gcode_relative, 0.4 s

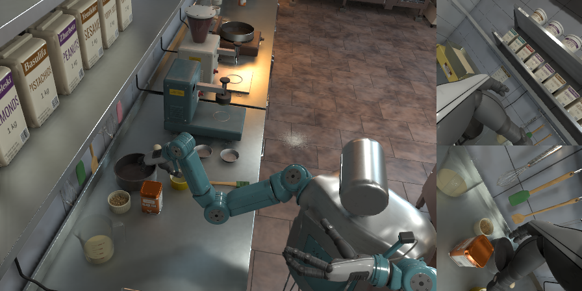R 394 -624 224, -25 -26 -93, 71 -70 1, 96, tips 15 -9 124, 21 103 125, 4 103 125. L 394 47 563, 7 -100 1, -99 -7 7, 96, tips 15 12 123, 21 -106 124, 4 -106 125. Camera 891 322 1227, -49 -60 -63, -81 59 7

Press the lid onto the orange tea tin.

M2
